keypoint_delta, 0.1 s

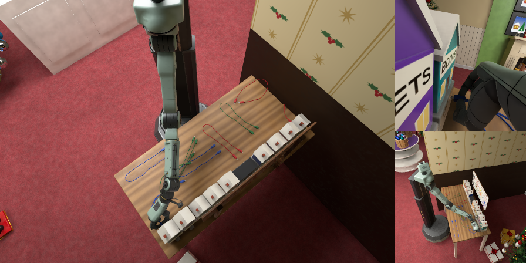R -255 1458 47, 9 86 -50, -83 -21 -52, 1, tips 21 42 128, 24 68 131, 8 55 76, -13 51 67. Base. Camera 1485, -4 92 38, 100 4 0

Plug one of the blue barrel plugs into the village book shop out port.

R503500498497499497505501502t504517492i504483489m500499501r500499500 B500500500
